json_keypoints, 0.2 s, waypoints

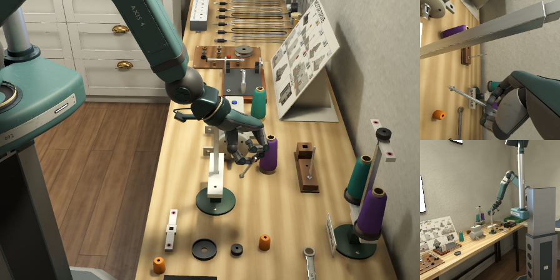R 548 283 207, 50 -21 -84, 38 92 0, 0, tips 18 36 106, 19 53 108, 7 44 68. Base. Camera 914 -401 848, -46 65 -60, 82 58 0
{"arm": {"points": [487.6, 308.5, 307.8, 543.7, 273.9, 207.0, 551.3, 292.4, 206.9], "thumb": [17.9, 36.5, 106.4], "index": [19.0, 52.5, 108.0], "middle": [6.6, 43.9, 67.8]}, "base": [0.0, 0.0, 0.000]}

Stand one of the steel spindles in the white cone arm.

{"arm": {"points": [468.4, 321.9, 348.8, 533.3, 290.2, 252.5, 539.3, 309.3, 252.3], "thumb": [17.9, 37.5, 105.5], "index": [19.2, 51.2, 106.4], "middle": [6.6, 44.3, 67.3]}, "base": [0.2, 0.0, 0.000]}
